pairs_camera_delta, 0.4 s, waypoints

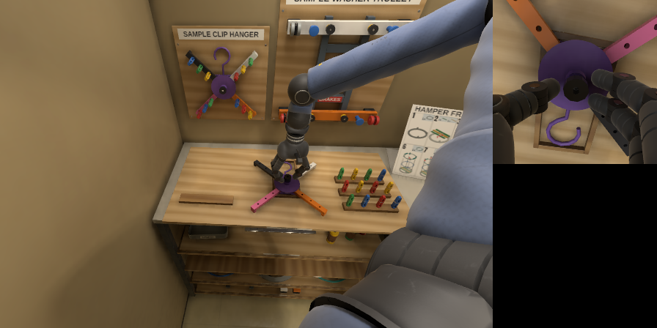R 165 46 906, 0 74 68, -100 4 -4, 34, tips 0 -29 176, 15 28 178, -15 27 178. Base. Head -32 41. Camera 1544, -1 -74 -67

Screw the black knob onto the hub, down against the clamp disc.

position x=-1 y=-1 z=+1 rotation rx=+0.1 ry=-33.1 rz=-30.5 grip=+1 thumb thumb_x=+0 thumb_y=+0 thumb_z=+0 index index_x=+0 index_y=+0 index_z=+0 middle middle_x=+0 middle_y=-1 middle_z=+0 | base forward=+0 left=+0 turn_left=+0.0
